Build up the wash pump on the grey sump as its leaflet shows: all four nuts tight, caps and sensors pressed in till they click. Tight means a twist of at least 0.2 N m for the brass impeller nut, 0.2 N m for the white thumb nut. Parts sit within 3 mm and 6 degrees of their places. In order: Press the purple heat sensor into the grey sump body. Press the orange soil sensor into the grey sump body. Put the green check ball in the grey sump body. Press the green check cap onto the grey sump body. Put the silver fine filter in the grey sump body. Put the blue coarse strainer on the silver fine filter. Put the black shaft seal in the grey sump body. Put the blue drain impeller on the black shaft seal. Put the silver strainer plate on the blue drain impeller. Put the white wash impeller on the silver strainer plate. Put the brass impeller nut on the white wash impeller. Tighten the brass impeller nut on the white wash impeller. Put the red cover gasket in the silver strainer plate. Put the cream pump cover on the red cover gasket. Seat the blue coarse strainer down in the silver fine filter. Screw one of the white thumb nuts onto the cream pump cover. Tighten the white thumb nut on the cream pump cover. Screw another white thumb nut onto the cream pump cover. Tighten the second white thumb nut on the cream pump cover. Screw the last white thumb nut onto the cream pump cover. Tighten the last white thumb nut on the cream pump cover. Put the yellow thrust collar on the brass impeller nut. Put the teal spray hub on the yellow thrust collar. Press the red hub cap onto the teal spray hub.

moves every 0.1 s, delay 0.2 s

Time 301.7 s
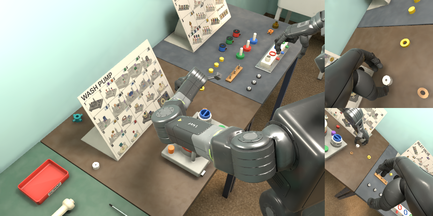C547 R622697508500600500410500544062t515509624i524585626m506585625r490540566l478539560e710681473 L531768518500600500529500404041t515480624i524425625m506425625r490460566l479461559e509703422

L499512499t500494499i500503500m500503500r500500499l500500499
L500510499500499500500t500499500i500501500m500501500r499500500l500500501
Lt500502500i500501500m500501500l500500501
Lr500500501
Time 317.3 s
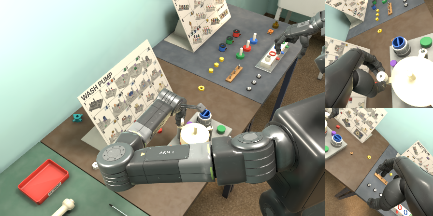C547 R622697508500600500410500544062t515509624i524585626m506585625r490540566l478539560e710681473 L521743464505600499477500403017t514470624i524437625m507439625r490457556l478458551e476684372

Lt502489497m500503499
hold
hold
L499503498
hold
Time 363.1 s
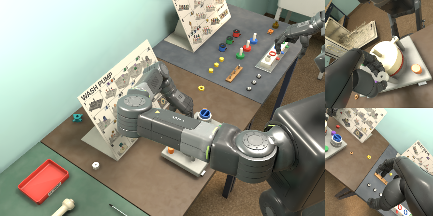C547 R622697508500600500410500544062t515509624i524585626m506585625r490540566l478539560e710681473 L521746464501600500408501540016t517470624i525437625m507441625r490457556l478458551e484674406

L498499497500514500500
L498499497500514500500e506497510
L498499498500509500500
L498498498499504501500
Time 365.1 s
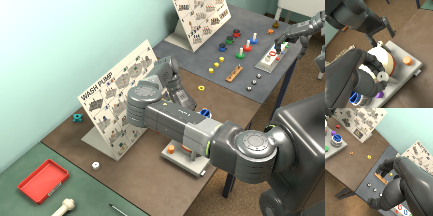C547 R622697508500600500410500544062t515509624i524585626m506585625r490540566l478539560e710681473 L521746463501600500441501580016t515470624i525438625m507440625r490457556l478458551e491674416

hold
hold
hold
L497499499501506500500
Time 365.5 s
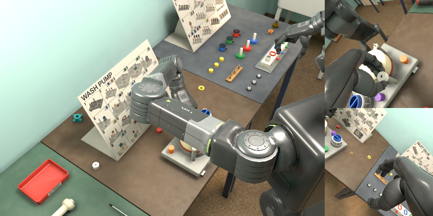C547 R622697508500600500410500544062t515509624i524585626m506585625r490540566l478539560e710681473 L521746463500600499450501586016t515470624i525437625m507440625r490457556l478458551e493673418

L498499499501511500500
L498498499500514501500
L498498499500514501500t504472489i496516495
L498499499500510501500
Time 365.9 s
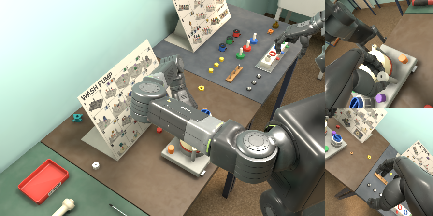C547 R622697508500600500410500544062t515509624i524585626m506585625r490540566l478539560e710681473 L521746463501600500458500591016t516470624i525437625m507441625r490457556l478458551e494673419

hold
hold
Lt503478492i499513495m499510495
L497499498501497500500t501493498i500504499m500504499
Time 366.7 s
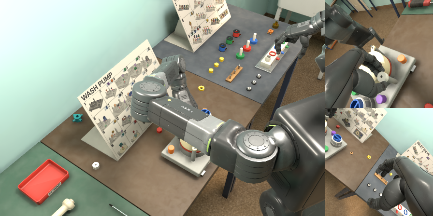C547 R622697508500600500410500544062t515509624i524585626m506585625r490540566l478539560e710681473 L521746463500600500442500581020t515472624i523436626m506439626r490457556l478458551e491673416

L499499499501440500500t501505500i500494500m500494499r500501501l500501501
L499499499501439499500t500506500i501494500m500490499r500501502l500500503e475498452
L499498499501439499500t499504500r500502506l500501503
L500498499501441499500t499501500m500496500r500501504l501503504e483491455
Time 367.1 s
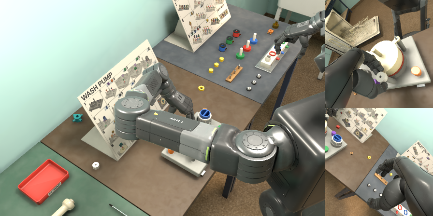C547 R622697508500600500410500544062t515509624i524585626m506585625r490540566l478539560e710681473 L521746463499600499401499512030t516476624i523431626m507432625r490458557l478459552e481673399

L500498499501448499500m500501500r500502506l501502505
L500498500501457499500i500501500r500501505e492483474
L500499500501462500500i500501500l500499503
L501499499501466500500l500500502
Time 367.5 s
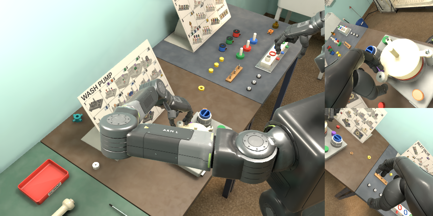C547 R622697508500600500410500544062t515509624i524585626m506585625r490540566l478539560e710681473 L520746463500600499418499443034t515478624i524429626m507429625r490460564l479461558e476669384

L501498499501469500500r500500501
L502498499500472499500e498496494
Re500502500 L502499499500473499500e498510491
L501500498500471500500e498523487
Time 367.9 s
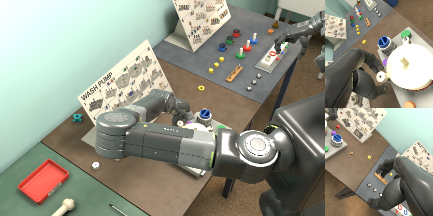C547 R622697508500600500410500544062t515509624i524585626m506585625r490540566l478539560e710681473 L521746463500600499450499413033t515477624i524430626m507429625r490460566l478461560e475663381

L499499499500466500500e500531489
L499499500501460500500
L499499501501455501500
L500498501501450501500
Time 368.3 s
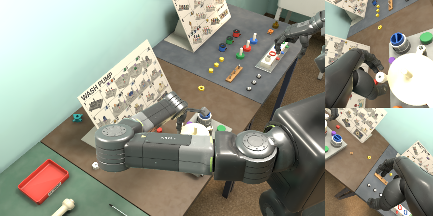C547 R622697508500600500410500544062t515509624i524585626m506585625r490540566l478539560e710681473 L521746462500600499495499400033t515477624i524430626m507429625r490460566l478461560e475674377

L501499501500444500500
L501499500500442500500
L501499500500451501500t500495500i500506500m500505500
L500499499500473501500
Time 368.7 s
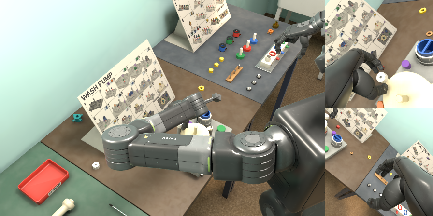C547 R622697508500600500410500544062t515509624i524585626m506585625r490540566l478539560e710681473 L521746463501600500565499424033t515477624i524430626m507429625r490460566l478461560e479683390

L500500499499501501500i500507499m500505500
L499500498499529500500t500496500i500507499m500505500e489485479
L499500498499548500500t500496500i500506500m500505500
L499499498500556500500t500501500m500505500
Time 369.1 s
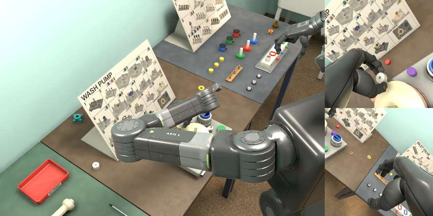C547 R622697508500600500410500544062t515509624i524585626m506585625r490540566l478539560e710681473 L521746463500600500570500429021t515473624i524438625m507435625r490460566l478461560e480684392

L500499498500554500500t499497499i500501499m500501499
L500499498500549500500t499492498i499503498m500502498r500500498l500500498e492477476
L501499498500545499500t500487497i499506498m499504498r500500497l501500497
L500499499501540499500t500488497i498507498m499505498
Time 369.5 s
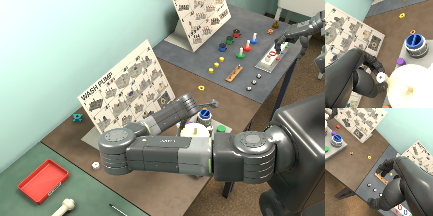C547 R622697508500600500410500544062t515509624i524585626m506585625r490540566l478539560e710681473 L521746463499600499504499400019t516472624i524438625m507437625r490460565l478461559e475676378

L500499499501535499500t501488497i498508498m500506498r500500497l501499497
L499499499501533500500r500500497
L499499500500531500500l501500498
L499499500500533500500t500488497i499509497r500500497l500500498e502496513
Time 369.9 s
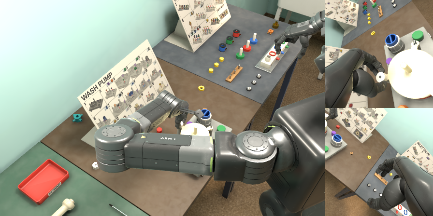C547 R622697508500600500410500544062t515509624i524585626m506585625r490540566l478539560e710681473 L521746463500600500454499411018t516470624i523438626m506437625r490460561l479460556e475670377

L499499500500533500500
L500499499500535500500r500499497l500500498
L500499499500542500500e506511523
L500499499500550500500l500499498
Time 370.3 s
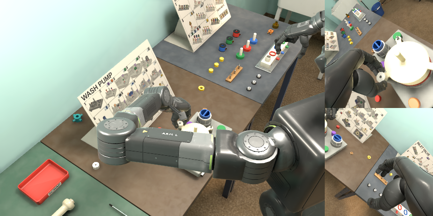C547 R622697508500600500410500544062t515509624i524585626m506585625r490540566l478539560e710681473 L521746463499600500420499441018t516470624i524438626m506438625r491460559l479460553e476671383

L500499500500555500500r499499499e514507542
L500499500500557500500
L500499500499557500500
L500499499499557501500r500499499l500499499e525501548
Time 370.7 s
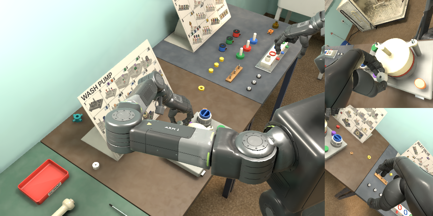C547 R622697508500600500410500544062t515509624i524585626m506585625r490540566l478539560e710681473 L521746463500600501400500509018t516471624i524438625m506438625r490459557l478459551e480674398

L500499499500556501500
L500499499500556501500
L500499499499539501500
L499499499499518501500
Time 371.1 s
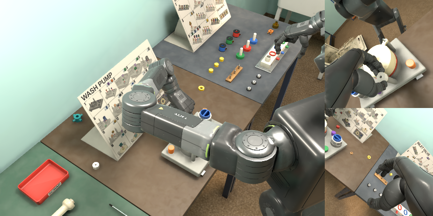C547 R622697508500600500410500544062t515509624i524585626m506585625r490540566l478539560e710681473 L521746463501600501436500577018t517471624i524438625m506438625r490458556l478458551e490675414

L499499499500504501500t496488496m500504499r500499500
hold
L499499499500501501500
L499499499500510500500e504495505
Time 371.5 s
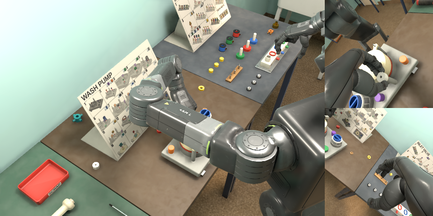C547 R622697508500600500410500544062t515509624i524585626m506585625r490540566l478539560e710681473 L521746463500600500449500586018t517471624i524438625m506438625r490457556l478458551e492675417

L500499499500520500500
L500499499500519501500
hold
hold
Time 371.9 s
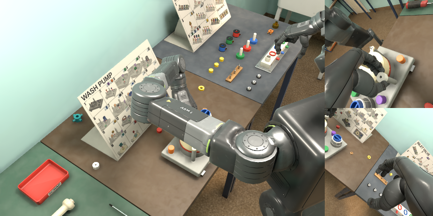C547 R622697508500600500410500544062t515509624i524585626m506585625r490540566l478539560e710681473 L521746463500600500467500594018t517471624i524438625m506438625r490457556l478458551e494674420

Lt497490498i499507498m500503499
L499499499500497500500t499496499i500503499m500501499
L499499499501478500500t500501500i500499500m500499500
L499499499501456500500i500499500m500499500e483503479
L499499499501443499500t500502500i500498500m500499500
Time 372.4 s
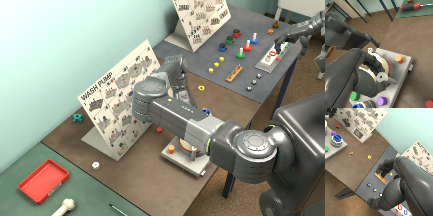C547 R622697508500600500410500544062t515509624i524585626m506585625r490540566l478539560e710681473 L521746463500600499465500594019t517471624i524437626m506437625r490457556l478458551e493674418

L499499499500440499500t500502500i500498500m500498500e474501460
L499500498500440499500t500504500i499495500m500495500
L500499499500440500500t500504500i499494500m500493500r500500503l500501501
L501498499501441500500t499503500m500495500r500501504l501502505e479494451
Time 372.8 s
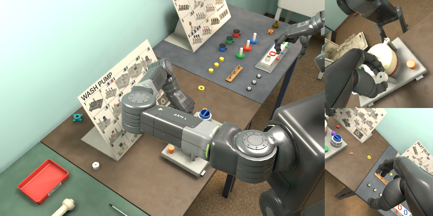C547 R622697508500600500410500544062t515509624i524585626m506585625r490540566l478539560e710682473 L521746463499600500409500541024t516473624i524434626m506435625r490457556l478458551e483675404

L501498499501441499500r500502507l500501504
L500499498502448499500r500501504l501501506e487485461
L500500498501455500500r500500503
L501499499501461500500r500500502l501501504e495480483
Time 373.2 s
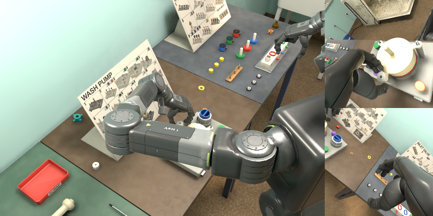C547 R622697508500600500410500544062t515509624i524585626m506585625r490540566l478539560e710681473 L521746463500600499408499462033t516477624i523429626m507429625r490459562l478460555e476671386

L501498499501465499500l500500502
L501498499501469499500r500501502e499491491
L502499498500471499500e499506490
L502499498500471500500e499517489
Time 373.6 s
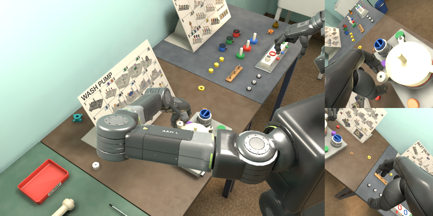C547 R622697508500600500410500544062t515509624i524585626m506585625r490540566l478539560e710681473 L520746463500600500440500420033t515477624i523429626m507429625r490459564l479461559e475665380

L501500499500467500500e500528489
L499499500500462500500e502532493
L499500500500458500500
L499498500501453501500
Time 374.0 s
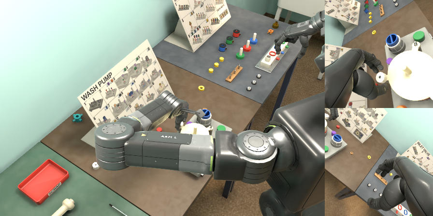C547 R622697508500600500410500544062t515509624i524585626m506585625r490540566l478539560e710681473 L521746463500600499479499402033t515477624i523429626m507429625r490459565l479461559e475675376

L500498501501447501500
L501499501500443500500
L501500500500442500500t500499500i500503500m500502500e520523549
L501500499499459501500t500495500i500506500m500505500
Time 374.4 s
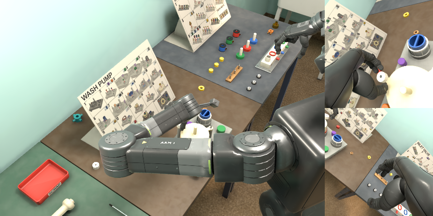C547 R622697508500600500410500544062t515509624i524585626m506585625r490540566l478539560e710681473 L520745463501600500546500411033t515477624i523429626m507429625r490459565l479461559e478684386

L500499499i500506500m500505500
L499499499499513501500t500496500i500506500m500505500
L499500499500539501500t499496500i500506500m500505500
L499500497500553500500t499499500i500506500m500505500e482478457
